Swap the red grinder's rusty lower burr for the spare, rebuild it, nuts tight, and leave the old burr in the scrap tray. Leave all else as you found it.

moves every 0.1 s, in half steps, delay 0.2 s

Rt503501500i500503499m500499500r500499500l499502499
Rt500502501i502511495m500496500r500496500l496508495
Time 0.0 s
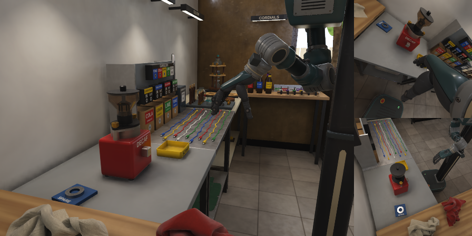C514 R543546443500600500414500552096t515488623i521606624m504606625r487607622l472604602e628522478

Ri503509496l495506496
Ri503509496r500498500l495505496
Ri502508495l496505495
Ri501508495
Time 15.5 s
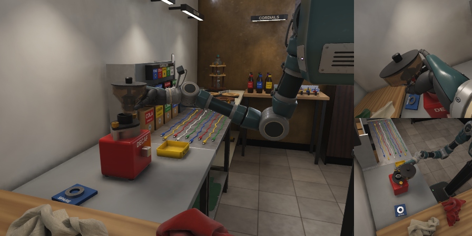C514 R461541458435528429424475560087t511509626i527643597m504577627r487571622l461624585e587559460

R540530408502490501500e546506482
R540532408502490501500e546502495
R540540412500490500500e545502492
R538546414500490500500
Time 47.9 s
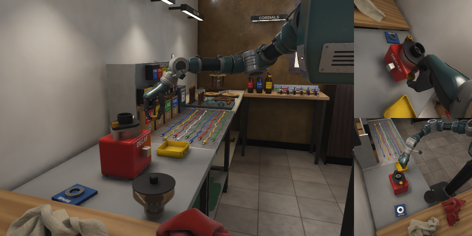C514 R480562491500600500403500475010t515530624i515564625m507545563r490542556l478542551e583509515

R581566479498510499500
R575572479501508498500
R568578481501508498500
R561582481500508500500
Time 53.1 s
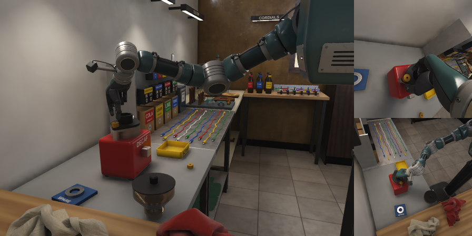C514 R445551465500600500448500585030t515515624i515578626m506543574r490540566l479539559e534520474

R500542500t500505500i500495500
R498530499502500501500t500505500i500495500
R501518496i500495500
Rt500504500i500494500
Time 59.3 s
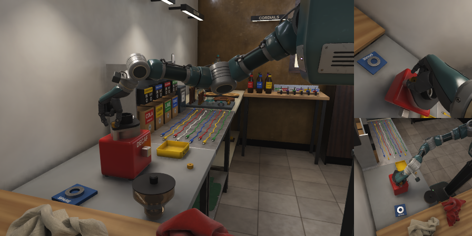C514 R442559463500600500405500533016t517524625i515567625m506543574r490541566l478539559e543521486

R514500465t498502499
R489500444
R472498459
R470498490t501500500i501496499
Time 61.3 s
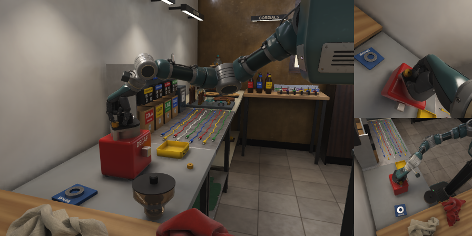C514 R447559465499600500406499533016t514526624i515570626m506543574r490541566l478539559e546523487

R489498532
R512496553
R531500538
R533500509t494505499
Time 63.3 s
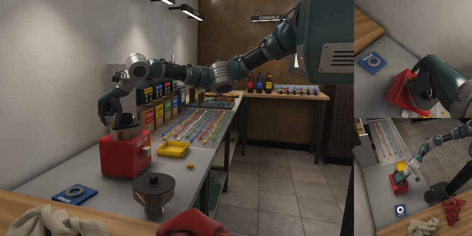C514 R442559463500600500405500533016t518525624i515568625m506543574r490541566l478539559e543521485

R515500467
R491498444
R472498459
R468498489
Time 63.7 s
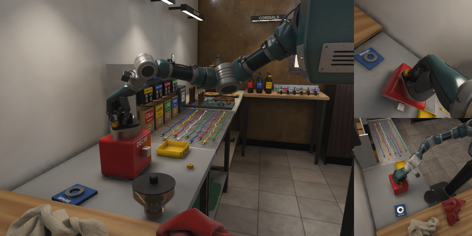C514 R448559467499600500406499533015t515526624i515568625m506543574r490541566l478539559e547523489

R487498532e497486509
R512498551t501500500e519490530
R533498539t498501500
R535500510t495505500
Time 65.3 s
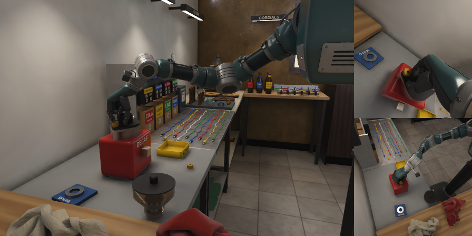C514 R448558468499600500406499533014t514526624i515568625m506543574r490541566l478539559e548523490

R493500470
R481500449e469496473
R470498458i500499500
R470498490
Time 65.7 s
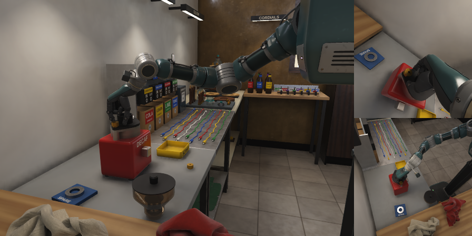C514 R447559465500600500406499533016t515526624i515571626m506543574r490541566l478539559e545522487

R487498532
R512498553
R531498538
R535500510t494505499
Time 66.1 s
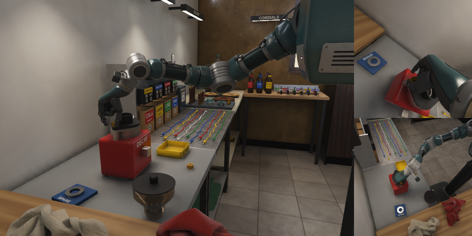C514 R442558464500600500405500532018t520523625i515568625m506543574r490541566l478539559e544521487

R516500465
R491500444
R472498459t501500500
R468498489t501500500
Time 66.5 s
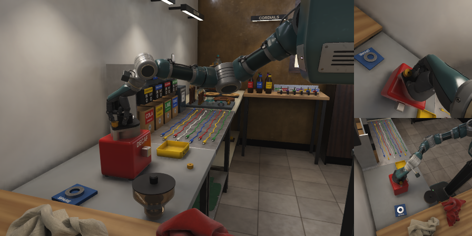C514 R447559465499600500406499533016t514526624i514570626m506543574r490541566l478539559e546523487

R487498532
R512498551
R533498539t497501500e529498533
R535500510t494505499
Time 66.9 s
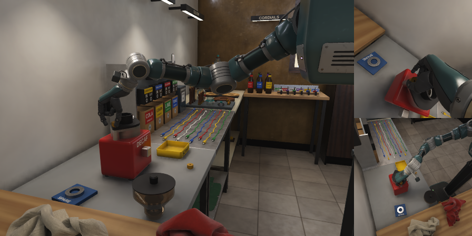C514 R442558463500600500405500533016t518525625i515568625m506543574r490541566l478539559e543521485

R515500467
R491500444t500501500
R472498459
R470498490
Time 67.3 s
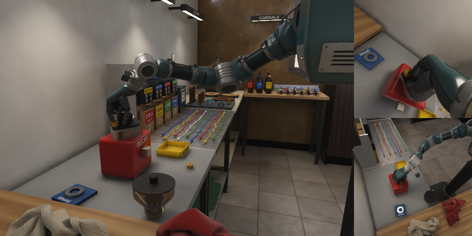C514 R448559467499600500406499533015t515526624i515568626m506543574r490541566l478539559e547522489

R487498532
R510498552
R521498537
R518500508t494505499
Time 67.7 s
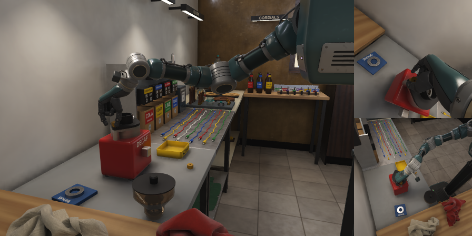C514 R442558464500600500405500533018t520523625i515568625m506543574r490541566l478539559e544521487

R507502479
R500502475
R498500482t501500500
Rt501500500
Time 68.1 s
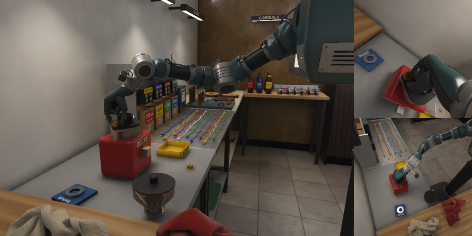C514 R445559467499600500406499533015t514526624i515568625m506543574r490541566l478539559e546522488

hold
hold
hold
Rt500503500i500497500
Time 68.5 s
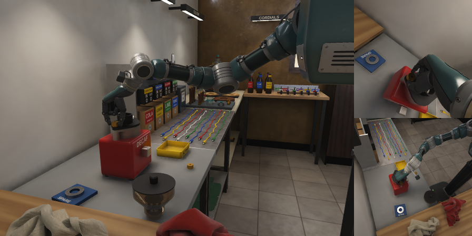C514 R445559465500600500406500533015t515526624i515568625m506543574r490541566l478539559e545522487

Rt500505500i500495500
Ri500495500
Rt500499500i500494500
Rt500503499i500497499
Rt501509498i501492498m500500498r500500499l501500499
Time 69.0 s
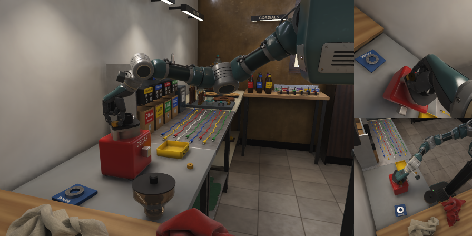C514 R445559465500600500406500533011t515528625i515565626m506543574r490541566l478539559e545522487

Rt501516496i502489496m500500497r500500497l501500497
Rt501517495i502487495m500500497
Ri502486495m500500497r500500497l501500497
Ri502486496m500500497r500500497l501500498
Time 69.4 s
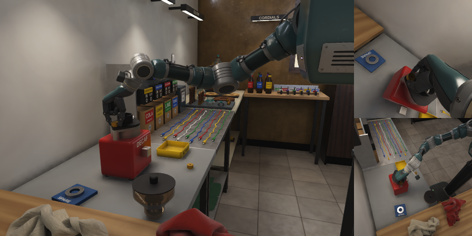C514 R445559465500600500406500533010t515529624i515563625m506543572r490541564l479539558e545522487

Rt501515496m500500497l500500498
Rm500500497r500500497l500500498
hold
Rm500500497r500501497l500501498
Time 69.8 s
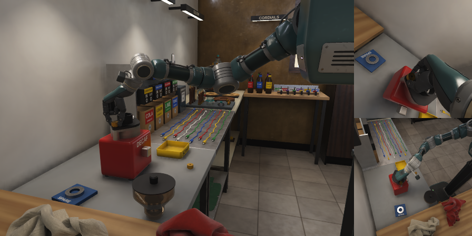C514 R445559465500600500406500533009t515529624i515563625m507544569r490540561l479539555e545522487

hold
R501498496500480500500m500500497l500501498
R501498496500442500500r499501498
R503496499500416500500
R503496499502408501500m500501498l500501499
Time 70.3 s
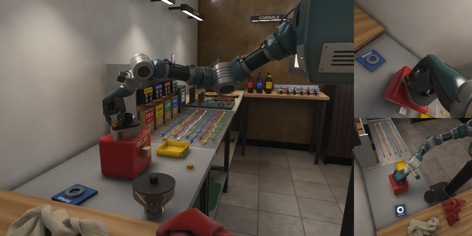C514 R445559465500600500404500528009t515529624i515563625m507544565r490541558l479540552e545522488

R501494498501424503500
R501494496499460502500e494484506
R501492496
R503494499500498500500
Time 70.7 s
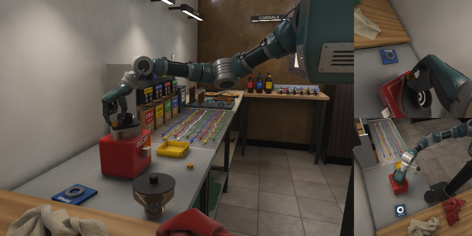C514 R445559465500600501405500470009t515530624i515563626m507545563r490542556l478541551e547518492

hold
hold
R501500496
hold
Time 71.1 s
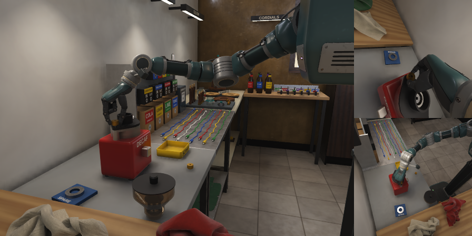C514 R445558465499600500407499464010t515530624i515563626m507545562r490542556l478541551e546516493

hold
hold
R501500496
hold
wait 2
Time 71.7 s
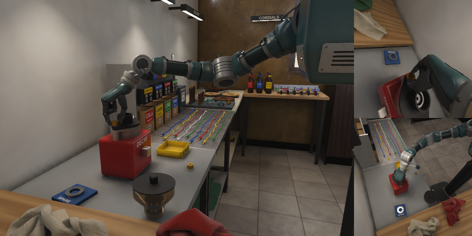C514 R445558465499600500407499464010t515530624i515563626m507545562r490542556l478541551e546517493

R506478496500502500500
R514464490500504500500
R535482472500510500500
R558518452500514500500
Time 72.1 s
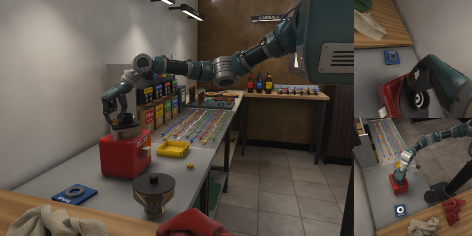C514 R446555464499600500406499466010t515530624i515563626m507545562r490542556l478541551e547516494

R570546443500514500500
R567558447500514500500
R562566449501512498500
R560570448501512498500
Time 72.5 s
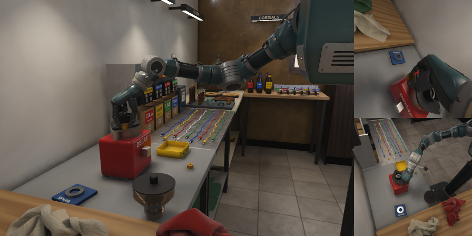C514 R457560455499600500403499474010t515530624i515563626m507545562r490542556l478541551e553521496

R557574452500510500500
R553580457500510500500
R546586463500510500500e535540482
R541590465500508500500
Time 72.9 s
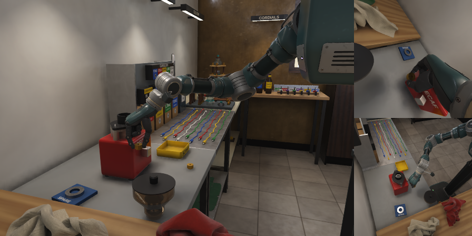C514 R470578445500600500401500483010t515530624i515563626m507545562r490542556l478541551e564533493

R530594474500506500500
R522594480500506500500
R515582488500506500500
R508566494
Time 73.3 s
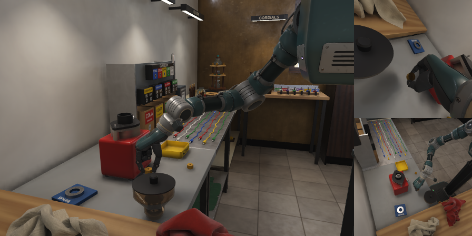C514 R477597439500600500401500488010t515530624i515563626m507545562r490542556l478541551e570541487

R503546499
R501530498
R501514498
hold
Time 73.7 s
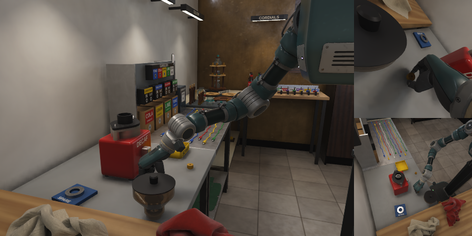C514 R478608438500600500401500490010t515530624i515563626m507545562r490542556l478541551e572544483

hold
R501502498t501511497i502489496r500501500
R499498497t500504499i500496499
Rt500499500i500501500r500499500
R501494496500502500500t500499500i500501500r500499500
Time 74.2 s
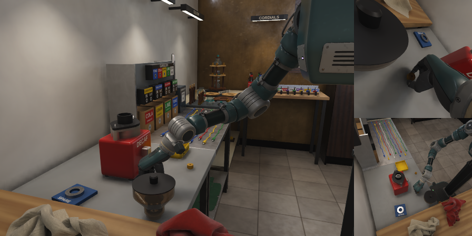C514 R478608438500600500401500490010t515529624i515564625m507545562r490542556l478541551e571544483

R503478497t500498500i500502500
R503458499t500498500i500502500
R499434502502502501500t500495500i500506500m500500502r500500501l500499501e490480522
R497416503500504500500t500490500i500510500m500499506r500498503l501498503e487474525
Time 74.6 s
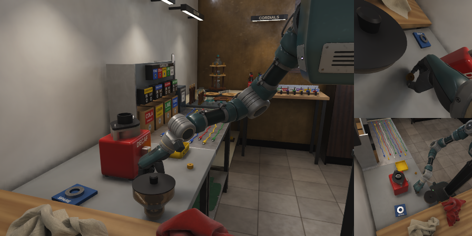C514 R478604438500600500400500491014t515527624i515566626m507545562r490541556l478541551e572544484

R493404508500506500500t500486500i500514500m500498507r500499506l501498505e485472526
R490400516500508500500t500483500i500516500m500499507r500499504
R485400525500508500500t500482500i500517500m499500506r500500503
R481402532501510498500i500513500r500500502l500501503
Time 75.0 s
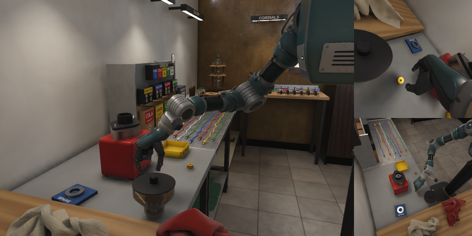C514 R476585440499600500400499495034t515513625i515581626m507543569r490540561l479539555e569538490

R474408540501512498500r500500502
R470414545500514500500m500500501r500500502l500500503
R466420552500514500500r500500502
R463426559500514500500r500500502
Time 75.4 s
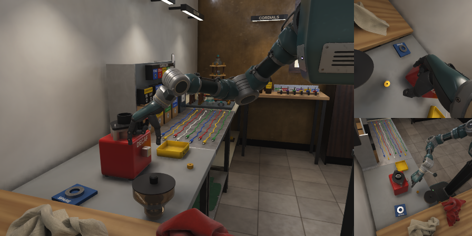C514 R471566449500600500400500504053t515500625i515594626m506543573r490540564l478540558e564532493

R457432566500514500500r500500502
R455438569500516500500
R455444571500518500500e469460511
R453450571500518500500
